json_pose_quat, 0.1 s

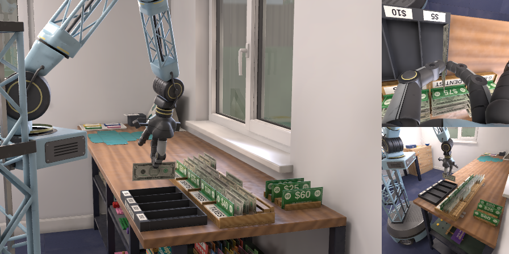R 547 -53 138, 5 27 -96, 58 78 25, 0, tips 0 -12 175, 30 125 157, 0 10 178, -30 125 157. Base. Camera -819 -1223 539, 79 59 -15, 60 -80 0
{"arm": {"position": [0.547, -0.053, 0.138], "rotation": [0.017, -0.305, -0.943, -0.135], "gripper": 0.000, "thumb": [0.000, -0.012, 0.175], "index": [0.030, 0.125, 0.157], "middle": [0.000, 0.010, 0.178], "ring": [-0.030, 0.125, 0.157]}, "base": [0.000, 0.000, 0.000]}

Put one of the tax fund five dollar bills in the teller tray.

{"arm": {"position": [0.552, -0.043, 0.100], "rotation": [0.015, -0.302, -0.941, -0.150], "thumb": [0.000, -0.011, 0.175], "index": [0.030, 0.124, 0.158], "middle": [0.000, 0.008, 0.177]}}
